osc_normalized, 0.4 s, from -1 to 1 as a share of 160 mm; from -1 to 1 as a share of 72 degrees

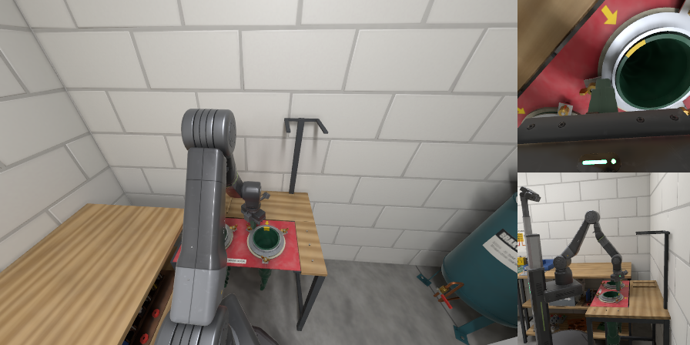R 367 -340 44, 0 0 -100, -97 -25 0, 0. Camera -96 -52 728, 68 -47 -56, -57 -82 0

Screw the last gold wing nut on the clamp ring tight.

[0.043, 0.227, -0.003, -0.001, -0.001, 0.089, 0.99]
